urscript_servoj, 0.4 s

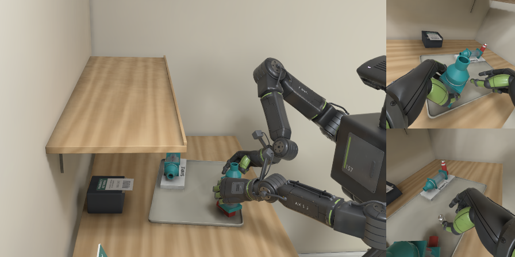R joints 129 21 -134 127 -106 93 25, 465 -206 911, 68 -3 -73, -4 -100 0, 25, tips 15 19 124, 15 74 125, 6 43 74, -10 40 66, -21 39 59. L joints 91 28 -96 95 96 -24 55, 498 -100 917, -30 -71 -63, -91 41 -3, 40, tips 17 -18 124, 22 -72 126, 5 -74 125, -12 -70 122, -28 -68 109. Torso joints 294. Base. Camera 1017 971 1597, -31 -87 -37, -95 32 4
servoj([2.2515, 0.3652, -2.3341, 2.2154, -1.8587, 1.6226, 0.4302]) # right
rq_move(189) # right
set_thumb([0.015, 0.019, 0.124]) # right
set_index([0.015, 0.074, 0.125]) # right
set_middle([0.006, 0.043, 0.074]) # right
set_ring([-0.010, 0.040, 0.066]) # right
set_little([-0.021, 0.039, 0.059]) # right
servoj([1.5899, 0.4867, -1.6759, 1.6526, 1.6808, -0.4119, 0.9677]) # left
rq_move(149) # left
set_thumb([0.017, -0.018, 0.124]) # left
set_index([0.022, -0.072, 0.126]) # left
set_middle([0.005, -0.074, 0.125]) # left
set_ring([-0.012, -0.070, 0.122]) # left
set_little([-0.028, -0.068, 0.109]) # left
set_torso([0.294])
set_base([0.000, 0.000, 0.0000])

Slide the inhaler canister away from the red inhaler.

servoj([2.2226, 0.3467, -2.3427, 2.2067, -1.8751, 1.6247, 0.4586]) # right
set_little([-0.021, 0.039, 0.060]) # right
servoj([1.5896, 0.4873, -1.6763, 1.6534, 1.6799, -0.4103, 0.9678]) # left
rq_move(188) # left
set_thumb([0.020, -0.068, 0.102]) # left
set_index([0.020, -0.044, 0.116]) # left
set_middle([0.005, -0.054, 0.118]) # left
set_ring([-0.012, -0.065, 0.121]) # left
set_base([0.000, 0.000, 0.0002])
